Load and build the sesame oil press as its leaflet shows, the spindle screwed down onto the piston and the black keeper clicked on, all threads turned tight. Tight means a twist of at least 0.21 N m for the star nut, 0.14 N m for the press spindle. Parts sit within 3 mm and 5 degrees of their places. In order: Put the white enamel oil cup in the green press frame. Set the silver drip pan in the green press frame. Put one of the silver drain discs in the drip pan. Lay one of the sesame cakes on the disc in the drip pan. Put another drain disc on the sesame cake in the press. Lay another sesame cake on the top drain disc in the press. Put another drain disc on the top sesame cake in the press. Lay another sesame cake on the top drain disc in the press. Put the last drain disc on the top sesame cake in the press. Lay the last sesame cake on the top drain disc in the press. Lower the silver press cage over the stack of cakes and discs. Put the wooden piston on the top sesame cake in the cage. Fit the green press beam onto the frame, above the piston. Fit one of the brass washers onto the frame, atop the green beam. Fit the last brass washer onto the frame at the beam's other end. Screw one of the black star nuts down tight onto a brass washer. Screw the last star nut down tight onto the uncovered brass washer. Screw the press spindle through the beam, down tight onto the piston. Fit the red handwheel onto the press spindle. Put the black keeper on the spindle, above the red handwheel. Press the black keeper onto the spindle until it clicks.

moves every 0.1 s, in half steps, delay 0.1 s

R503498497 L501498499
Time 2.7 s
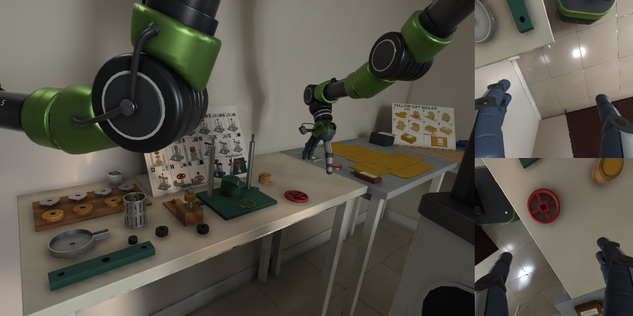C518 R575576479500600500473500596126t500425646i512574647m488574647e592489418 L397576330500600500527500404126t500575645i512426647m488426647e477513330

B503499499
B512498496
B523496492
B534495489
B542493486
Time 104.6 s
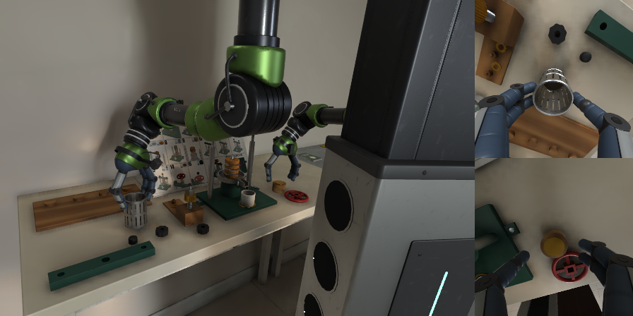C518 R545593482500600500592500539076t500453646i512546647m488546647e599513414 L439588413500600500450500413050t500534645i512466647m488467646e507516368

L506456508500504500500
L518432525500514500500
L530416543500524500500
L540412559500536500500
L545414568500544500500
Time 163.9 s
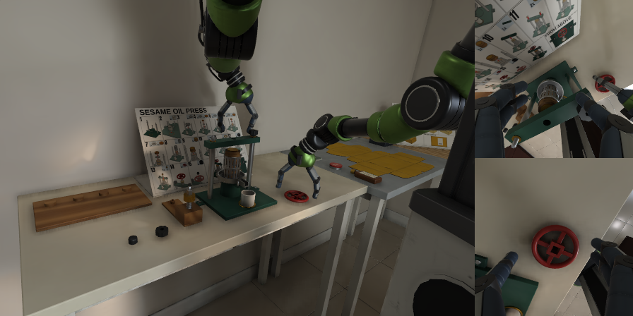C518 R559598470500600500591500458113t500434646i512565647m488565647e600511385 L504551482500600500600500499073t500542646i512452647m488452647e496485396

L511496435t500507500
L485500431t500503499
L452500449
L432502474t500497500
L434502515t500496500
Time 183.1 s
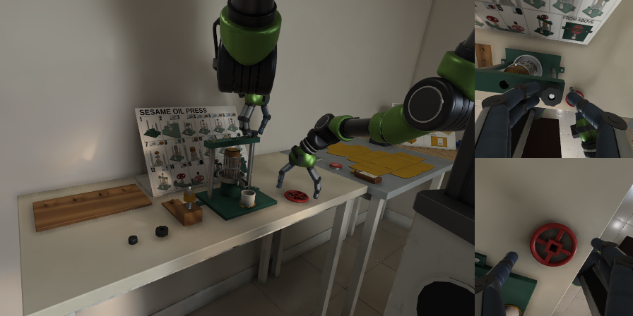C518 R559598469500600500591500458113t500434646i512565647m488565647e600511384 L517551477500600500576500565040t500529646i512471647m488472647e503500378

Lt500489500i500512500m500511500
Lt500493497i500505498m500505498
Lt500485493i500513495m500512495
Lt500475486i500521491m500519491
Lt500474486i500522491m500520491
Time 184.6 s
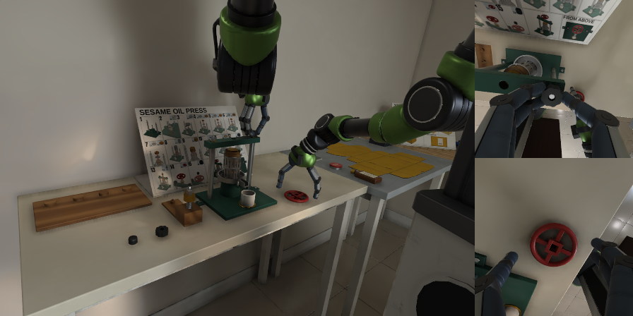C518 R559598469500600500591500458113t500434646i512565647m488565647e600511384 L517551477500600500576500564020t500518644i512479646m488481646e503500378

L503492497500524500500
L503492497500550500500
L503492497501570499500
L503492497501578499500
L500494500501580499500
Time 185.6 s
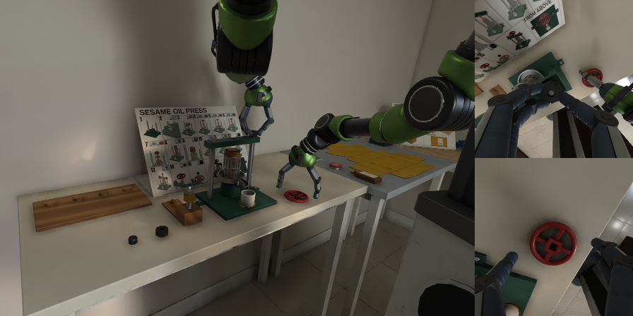C518 R559598469500600500591500458113t500434646i512565647m488565647e600511384 L517551475500600500600500502016t500515642i512477646m488487645e502492388

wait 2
L500494511t500487495i500514496m500508497
Lt500501500i500501500m500501500
L500496511t500502500i500499500m500499500
L500492511t500503500i500498500m500498499
L500478511t500503500i500497500m500497499
L497460508t500509501i500493500m500488500
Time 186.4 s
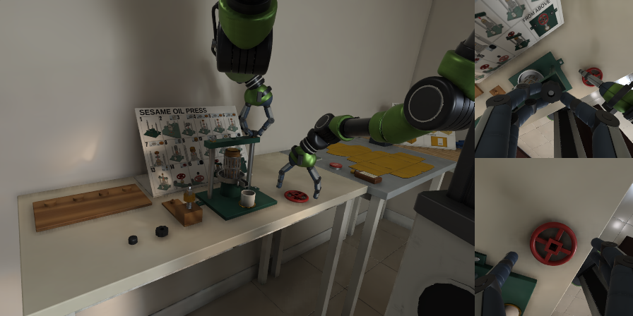C518 R559598469500600500591500458113t500434646i512565647m488565647e600511385 L518551475500600499600500501021t500518643i512474647m488485645e502492389

L490444493t500517502i500486499m500477500
L480448460t500516502i500490500m500479500
L465462422501498501500i500496500m500488501
L451478394501496501500t500505501m500497501
L441498378
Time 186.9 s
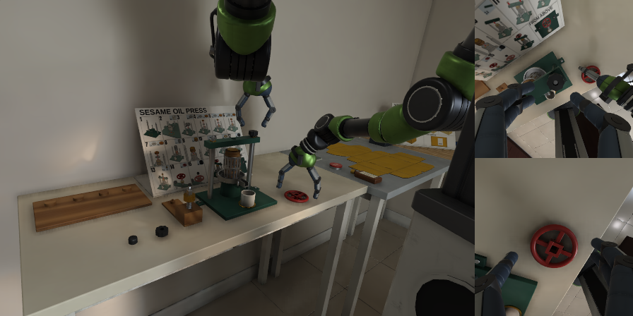C518 R559598470500600500591500458113t500434646i512565647m488565647e600511384 L515542472500600501600500501056t500535645i512462647m488462646e501496384

L438516375500496500500m500502500
L440536380500494500500t500501500
L441550384500494500500
L441560389500494500500
L441568395
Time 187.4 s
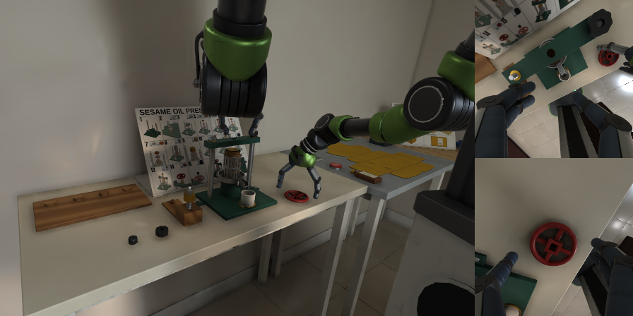C518 R559598469500600500591500458113t500434646i512565647m488565647e600511384 L502546446500600503600500504057t500537646i512464647m488463647e498510361

L441576401499496501500
L438582406499494501500
L435584412
L431586416499494501500
L425586422
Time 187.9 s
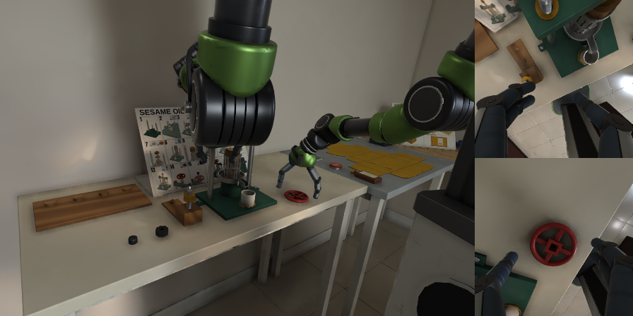C518 R559598469500600500591500458113t500434646i512565647m488565647e600511384 L489562426500600502600500508057t500538646i512464647m488463647e498515341

L422586425499494501500
L420586428
L418586432497494500500
L421588437
L425586445
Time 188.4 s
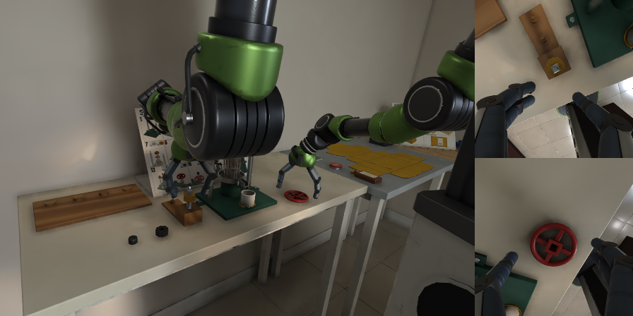C518 R559598469500600500591500458113t500434646i512565647m488565647e600511385 L472581410500600501599500512057t500538646i512464647m488463647e498516333

L444576457499498501500
L462560470
L482536484
L493516493
hold
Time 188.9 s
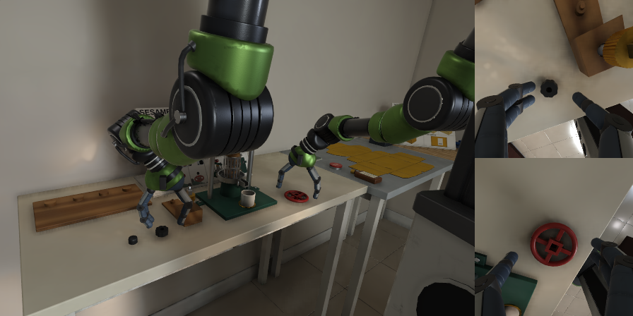C518 R559598469500600500591500458113t500434646i512565647m488565647e600511385 L461596402500600500599499513057t500538646i512464647m488463647e495516335

hold
hold
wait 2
L500502500
hold
hold
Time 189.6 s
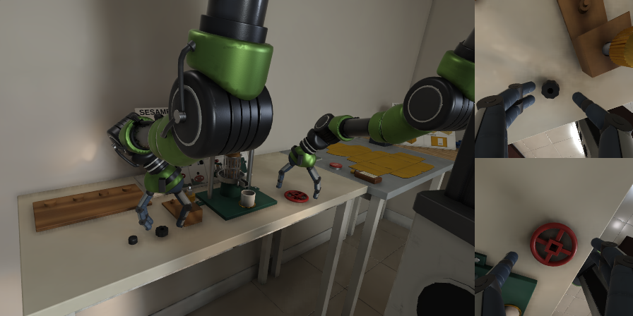C518 R559598469500600500591500458113t500434646i512565647m488565647e600511385 L461597402500600500599500513057t500538646i512464647m488463647e495516335

hold
L499508496t500496500i500504500m500504500
L496518496t500488500i500512500m500512500
L496526496t500488500i500512500m500512500
L497524497t500488500i500513500m500512500
L499516499t500492500m500508500
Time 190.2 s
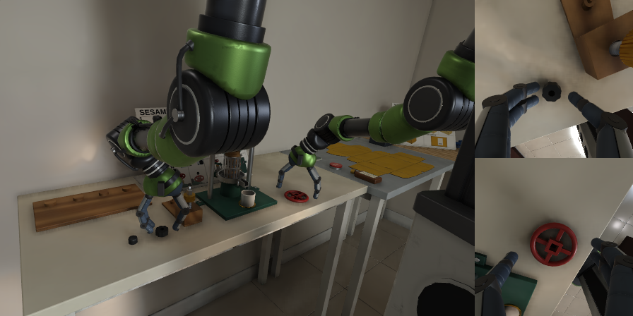C518 R559598469500600500591500458113t500434646i512565647m488565647e600511385 L460600402500600500599500513040t500529646i512472647m488472647e494516336

Lt500496499i500504499m500503499
Lt500497500i500504500m500503500
L501500499t500498499i500502499
Lt500494498i500505498m500505499
Lt500490497i500508498m500507498
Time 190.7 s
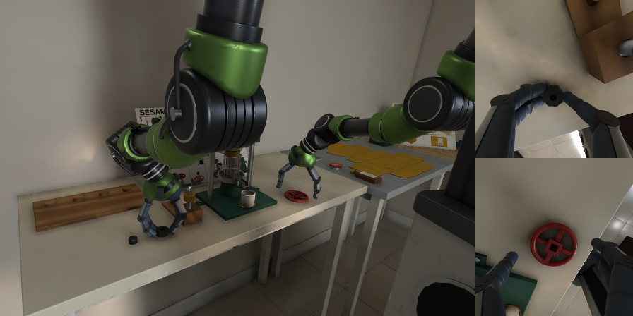C518 R559598469500600500591500458113t500434646i512565647m488565647e600511384 L460602402500600500599500513025t500522645i512480647m488479647e494515337

L501498499t500489496i500508497m500508497
L501492499t500490497i500508498
L501476499i500509497
L503454503500496500500
L507426513500486500500
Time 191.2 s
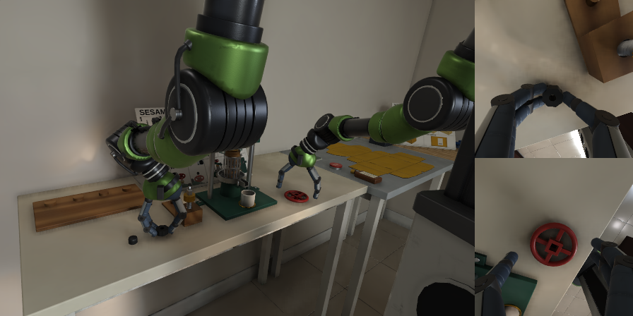C518 R559598469500600500591500458113t500434646i512565647m488565647e600511385 L460602402500600500599500513022t500520645i512481646m488480646e494516336

L513406524500472500500
L520398534500460500500
L522400540500454500500
L524404544501452499500
L525406548501450499500
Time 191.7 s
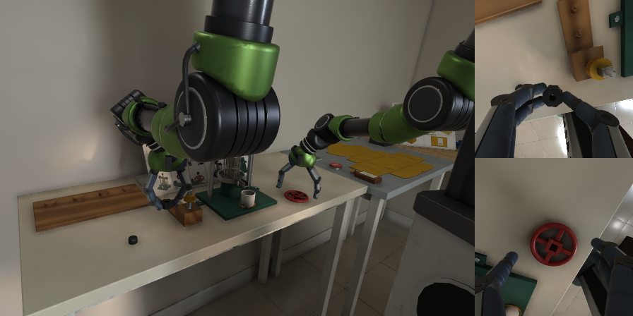C518 R559598469500600500591500458113t500434646i512565647m488565647e600511385 L462583407499600500594501533022t500520645i512481646m488480646e497516333

L525408551501450499500
L528408551499450499500
L530410552500450500500
L528410554500450500500
L528414557501450499500
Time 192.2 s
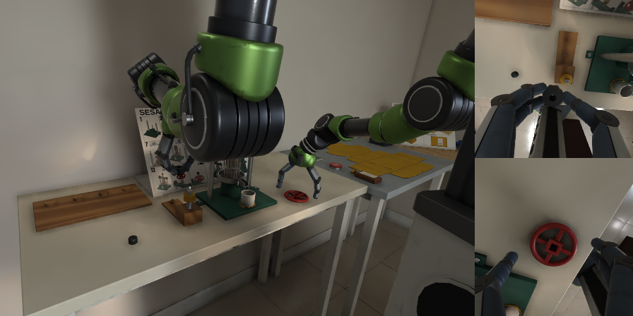C518 R559598469500600500591500458113t500434646i512565647m488565647e600511385 L467564418500600500576500565022t500520645i512481646m488480646e498516333

L531416560501450499500
L534420562501450499500
L537424568500450500500
L539436574500450500500
L544450581500450500500
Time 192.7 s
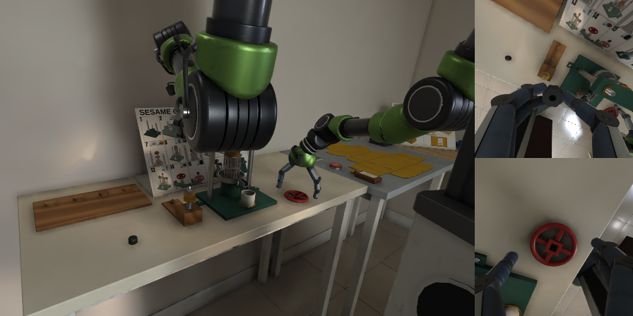C518 R559598469500600500591500458113t500434646i512565647m488565647e600511385 L474546431500600500548500588022t500520645i512481646m488480646e497515339

L546476586501452499500
L548500585503456500500
L539524571501468501500
L528534548501482501500
L515528524
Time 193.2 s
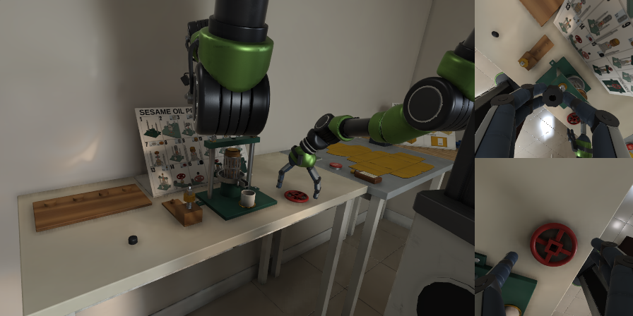C518 R559598469500600500591500458113t500434646i512565647m488565647e600511384 L483542449500600500516500599022t500520645i512481646m488480646e497513351

hold
L503504500
hold
hold
hold
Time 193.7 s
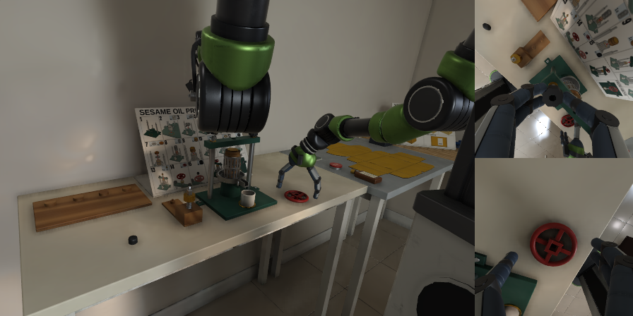C518 R559598469500600500591500458113t500434646i512565647m488565647e600511384 L485546452500600500513500599022t500520645i512481646m488480646e498513353

L499506499500498500500
L499512499
L500516497
L500514497500500500500
L500514497
L501514499500508500500
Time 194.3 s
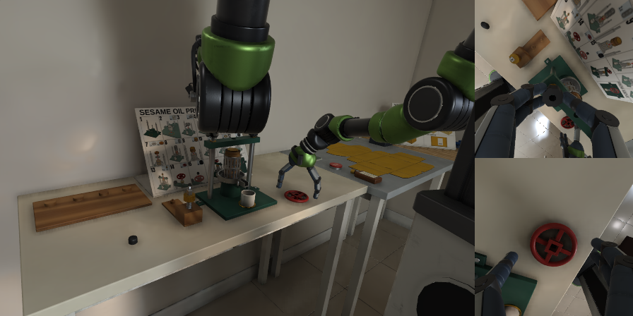C518 R559598469500600500591500458113t500434646i512565647m488565647e600511384 L485548453500600500512500599022t500520645i512481646m488480646e498513352

L501510499500544500500
L503506497500586500500
L501500499500616500500
L501500499500630500500
L501500499501634499500
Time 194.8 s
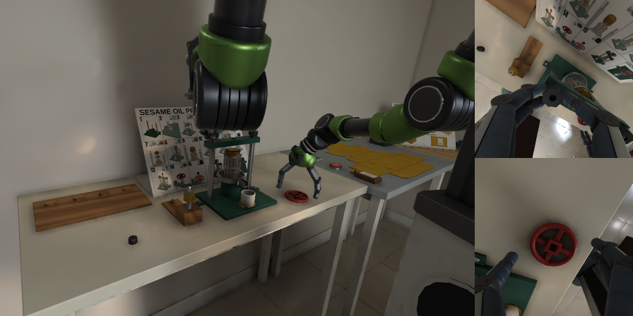C518 R559598469500600500591500458113t500434646i512565647m488565647e600511384 L485550452499600499549501587022t500520645i512481646m488480646e496512355

L503500497501628499500
L501500499500590497500
L501500499500548497500
hold
Lt500492498i500508498m500509498
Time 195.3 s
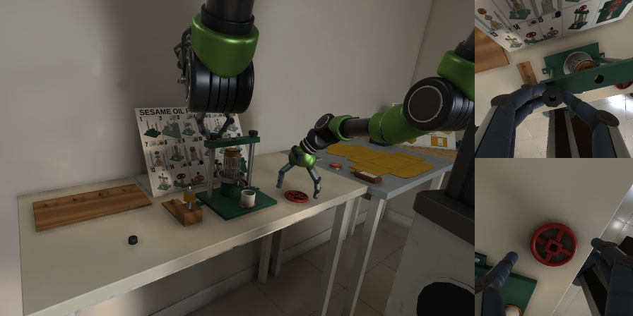C518 R559598469500600500591500458113t500434646i512565647m488565647e600511384 L485550452500600500596500528022t500519645i512481646m488480646e492507365

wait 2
Lt500496499i500504499m500504499
L501502499t500500499i500500499m500500499
Lt500501500i500498500m500498500
L497502500t500503500i500497500m500497500
L470498507t500504500i500496500m500496500
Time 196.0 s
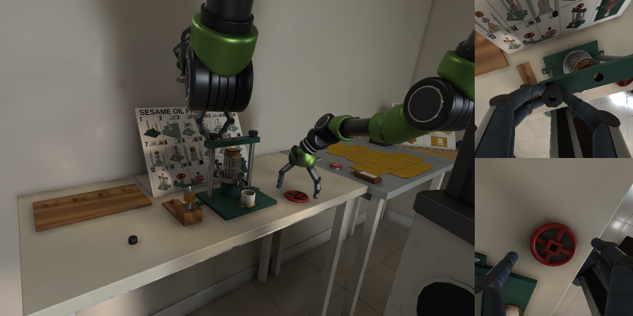C518 R559598469500600500591500458113t500434646i512565647m488565647e600511384 L485551452501600500596499526025t500521645i512479646m488478646e492507365

L445492513t500509500i500492500m500492500
L452490497t500518500i500484500m500484500
L475494474t500525499i500477501m500477501
L489496449t500523498i500480501
L483498438t500518498
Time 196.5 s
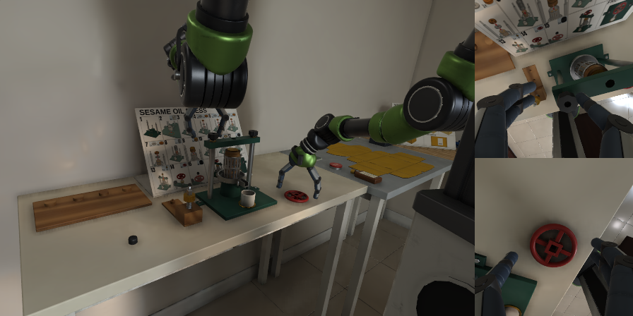C518 R559598469500600500591500458113t500434646i512565647m488565647e600511384 L479550452501600500596499526070t500547645i512460647m488460647e489506366

L468498448t500507499i500495499
L453500467t500495501
L451500498t500491502
L453500527t500490502
L469498551t500489501
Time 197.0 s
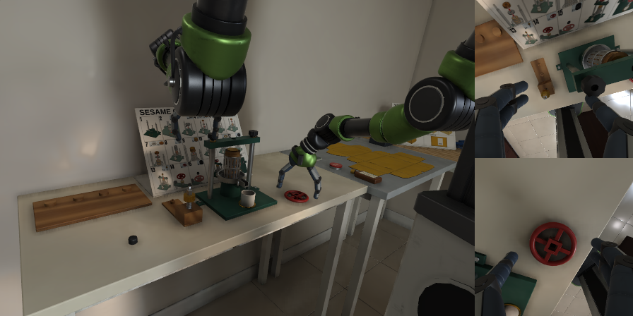C518 R559598469500600500591500458113t500434646i512565647m488565647e600511384 L472550443501600500597499525087t500556645i512452646m488453647e488509360

L487498569t500489501
L514500574
L545504545
L558502505t500506500
L554496466t500508500
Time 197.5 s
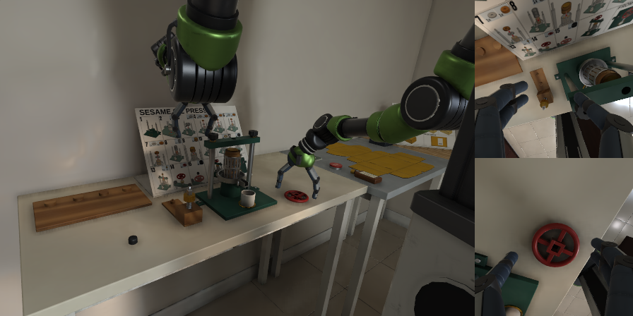C518 R558598470500600500591499458113t500434646i512565647m488565647e600511385 L472551454501600500597499526071t500540646i512452646m488453647e485504369

L534494441t500509500
L510496431t500505500
L477498446
L453502470t500497500
L446504503t500497500
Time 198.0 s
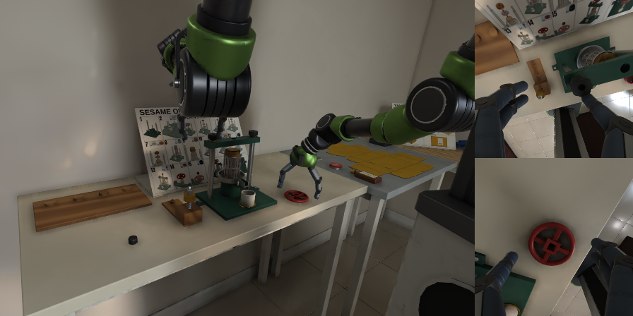C518 R559597468500600500591500458113t500434646i512565647m488565647e600512384 L476550444500600501596500527083t500552646i512452646m488453647e490509360

L452502531t500496500
L473500552t500495500
L498496566
L532498550
L552498527t500505500
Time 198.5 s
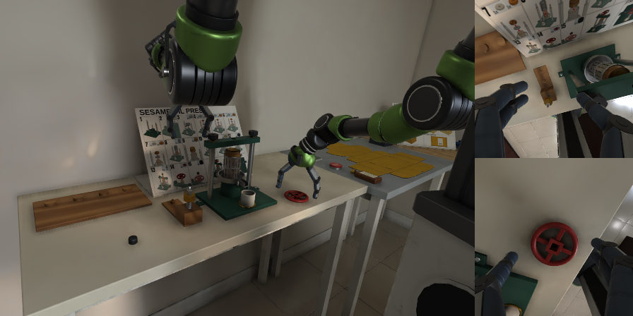C518 R558598469500600500591500458113t500434646i512565647m488565647e600511385 L468550451501600500597499526074t500544645i512452646m488453647e485505366

L558498493t500506500
L552498465t500508500
L531500444t500508500
L507500434t500503500
L476498448t500499500
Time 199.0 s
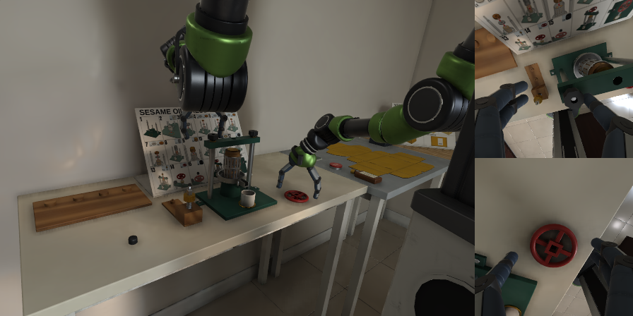C518 R559598469500600500591500458113t500434646i512565647m488565647e600512384 L477550449500600500596500527085t500554645i512452646m488453647e489507364

L455500472t500496500
L448502504t500496500
L453502532t500494500
L474500554t500493500
L498496569
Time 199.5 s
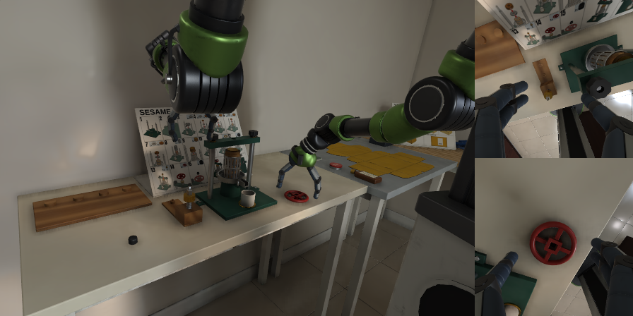C518 R559597468500600500591500458113t500434646i512565647m488565647e600511385 L469551445501600500597499525078t500548645i512452646m488453647e487508362

L532500552t500501500
L554498526t500504501
L558498490t500506501
L550498462t500508501
L530498442t500508500
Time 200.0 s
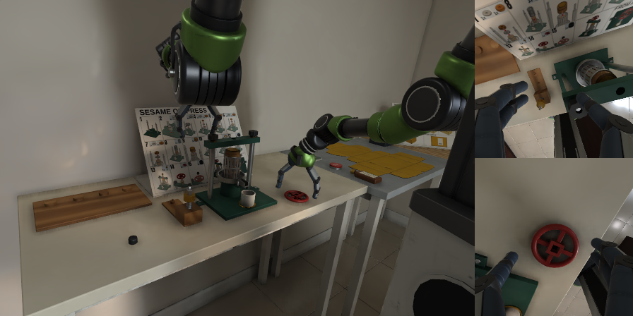C518 R559598470500600500591500458113t500434646i512565647m488565647e600511384 L474550454500600501596500527077t500546646i512452646m488453647e487505368

L506500432
L470498442t500498500
L446502460t500496500
L436502501t500496500
L445502538t500496500
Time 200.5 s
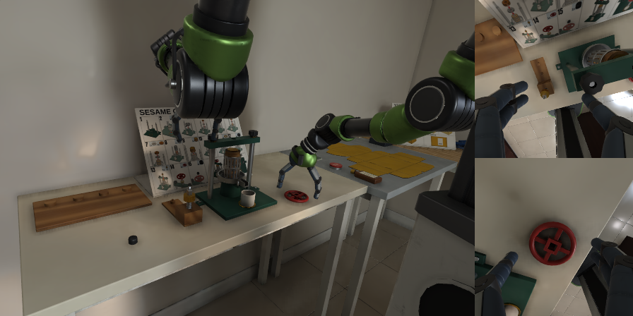C518 R559598469500600500591500458113t500434646i512565647m488565647e600511384 L472551442500600501596499527082t500552646i512452646m488452647e489509359

L476498566t500498500
L510498572
L544496547
L562496512
L561496479
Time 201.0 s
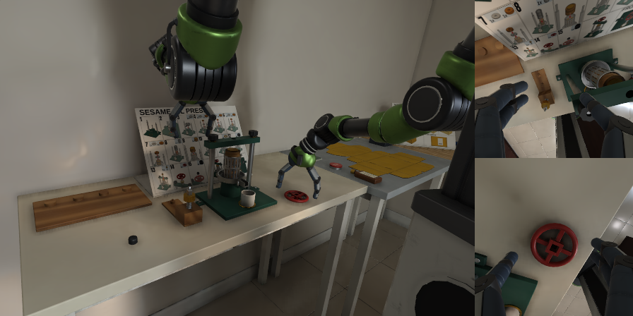C518 R559598469500600500591500458113t500434646i512565647m488565647e600511384 L470551454501600500596500526080t500549646i512452646m488452647e485504369

L545498458
L523500444
L504500439t500497500
L506500455t500495500
L517500477t500494500
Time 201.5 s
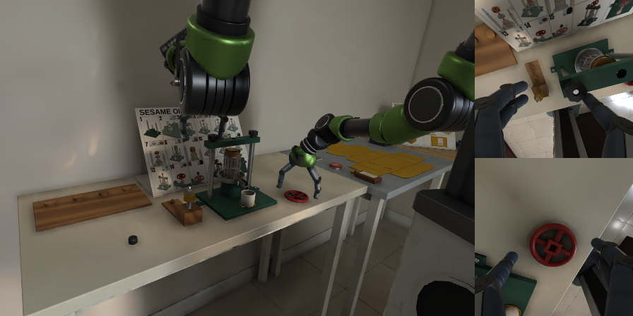C518 R559598469500600500591500458113t500434646i512565647m488565647e600511384 L477551446500600500596500527083t500553645i512452646m488452647e490508362

L520500494
Lt500500501
Lt500501500
Lt500501500
hold
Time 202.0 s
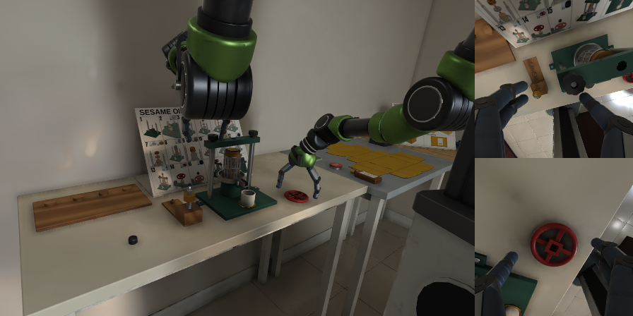C518 R559598469500600500591500458113t500434646i512565647m488565647e600511384 L480551445500600500596500527079t500549646i512452646m488453647e491509359

hold
hold
L514500517500462500500t500496500i500505500m500503499
L525502534499424501500t500488500i500513500m500511499
L531502543499394501500t500488500m500512500
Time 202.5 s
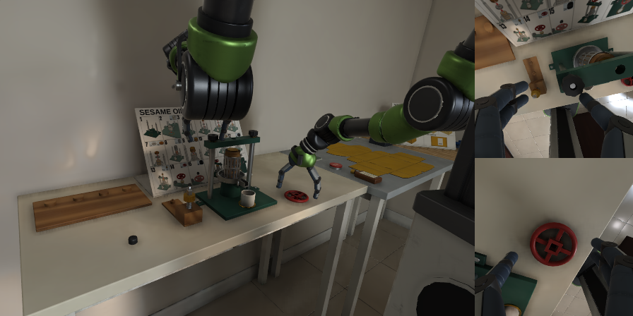C518 R559598469500600500591500458113t500434646i512565647m488565647e600511384 L481551446500600500593500536076t500547645i512454646m488454647e491510359

L527500535501384501500t500488500i500512500m500512500
L517498523503380500500t500488500i500512500m500512500
L508498509503388500500t500488500i500512500m500512500
L503498503503420500500t500488500i500512500m500512500
Lt500488500i500512500m500512500
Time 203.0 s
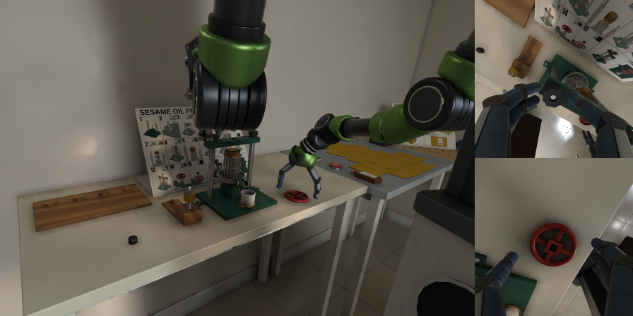C518 R559598469500600500591500458113t500434646i512565647m488565647e600511384 L485551452500600499543501590042t500530646i512472646m488471646e496512354

L500498500t500495500i500504500m500505500
Lt500492497i500506498m500506498
Lt500482492i500514495m500513495
Lt500472485i500522491m500521491
Lt500472485i500523490m500522491
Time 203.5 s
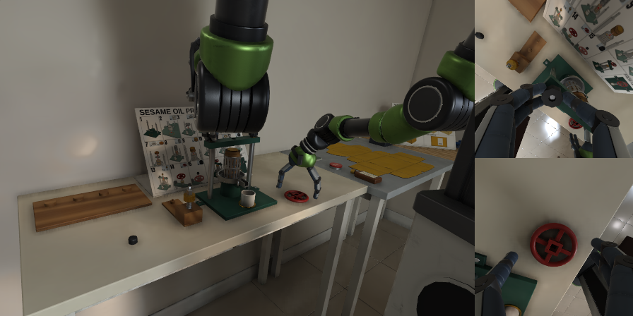C518 R559598469500600500591500458113t500434646i512565647m488565647e600511384 L485552453500600500526500597022t500519644i512480646m488480646e497513352

Lt500472486i500524490m500522491
hold
Lm500522491
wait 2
L499496496500528500500
L501496496500556500500
L500496497500580500500
L500496497501588499500
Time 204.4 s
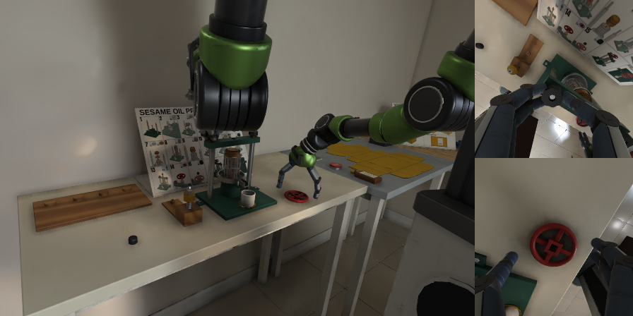C518 R559598469500600500591500458113t500434646i512565647m488565647e600511384 L485552452500600499543501590021t500519644i512480646m488482645e497512353

L500496497501590499500
L500496497501590499500
L500496497501592499500
L499496499501588499500
L499496499501562499500m500518493
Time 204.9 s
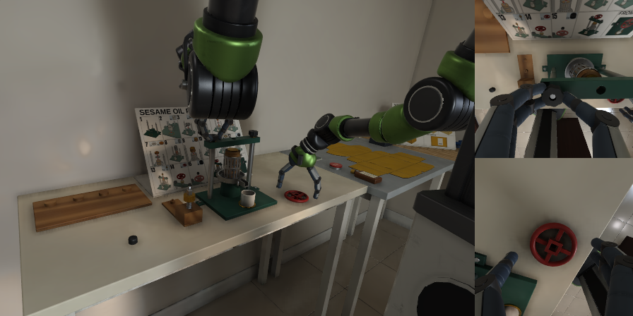C518 R559598469500600500591500458113t500434646i512565647m488565647e600511384 L485552452499600500589501546020t500519644i512480646m488483645e493509361

L499496501501534499500
L499496501
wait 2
L499498501t500479491i500519493m500513495
Lt500493497i500507498m500505498
Lt500501500i500499500m500499500
Lt500502500i500498500m500498500
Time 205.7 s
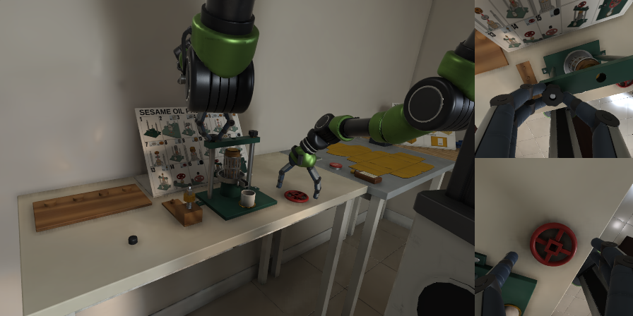C518 R559598469500600500591500458113t500434646i512565647m488565647e600511384 L485552452500600500596500527020t500519644i512480646m488484645e492507364

Lt500503500i500497500m500497500
L500496500500496500500t500503500i500496500m500497500
L500496500500462500500t500509500i500493500m500490500
L500498500500426500500t500508501i500494500m500488501
L500498497500396500500
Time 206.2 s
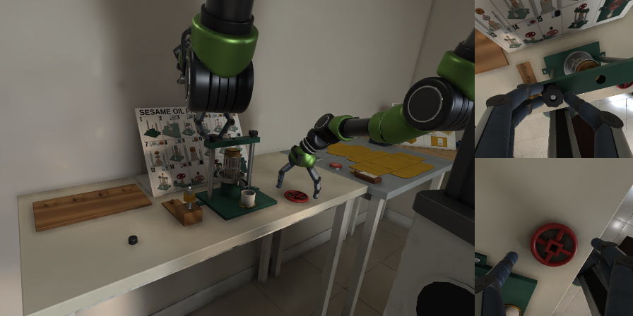C518 R559598469500600500591500458113t500434646i512565647m488565647e600511384 L485551452500600500595500532032t500525644i512475646m488477646e492508364

L500498497500392500500m500496501
L501496499503422500500i500499500m500501500
L501498499503458500500m500501500
Lm500501500
hold
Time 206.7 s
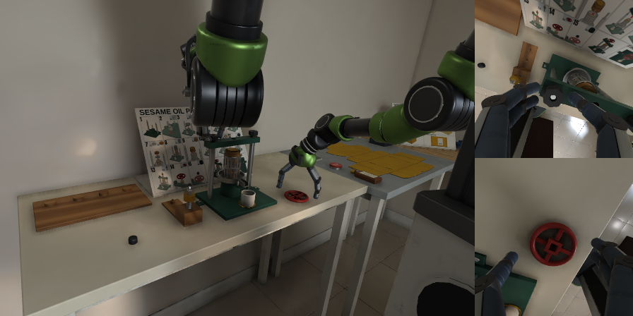C518 R559598469500600500591500458113t500434646i512565647m488565647e600511384 L485551452500600500558500581043t500531645i512471646m488470647e495511355

L501498499
hold
Lt500492500i500508500m500508500
Lt500489500i500511500m500512500
Lt500489500i500511500m500512500
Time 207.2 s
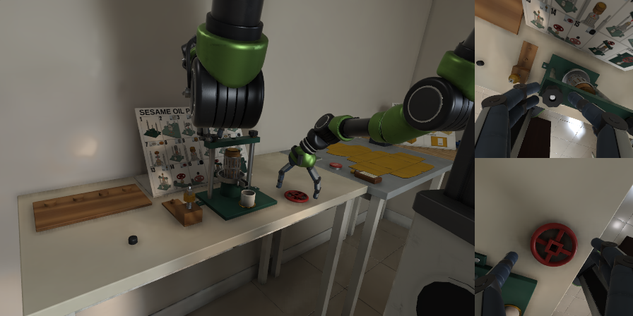C518 R559598469500600500591500458113t500434646i512565647m488565647e600511384 L485551452500600500557500582041t500529645i512472646m488471647e496512355

Lt500498500i500502500m500502500
Lt500490496i500508497m500508497
Lt500480491i500514494m500516493
Lt500474487i500519492m500521491
Lt500476489i500518493m500520492
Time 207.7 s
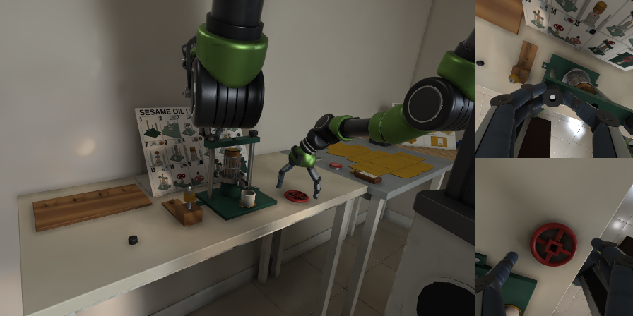C518 R559598469500600500591500458113t500434646i512565647m488565647e600511384 L485552452500600500557500582021t500519644i512482645m488480646e496512355

Lm500521492
Lt500474487i500520492m500523491
Li500521492
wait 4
L499496496
L499496496500500500500
hold
hold
L499496496500526500500
L499496496500552500500
L501496496500572500500
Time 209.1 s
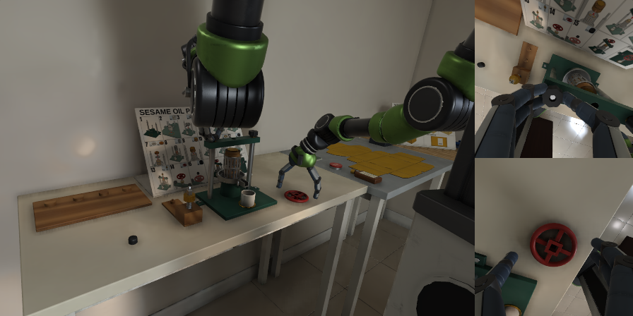C518 R559598469500600500591500458113t500434646i512565647m488565647e600511384 L485552452500600500562500578020t500519644i512483645m488481646e495511355

L501496496500580500500
L501496493501582499500
L501496493500578497500
L503496492500556497500
L501496490499532499500
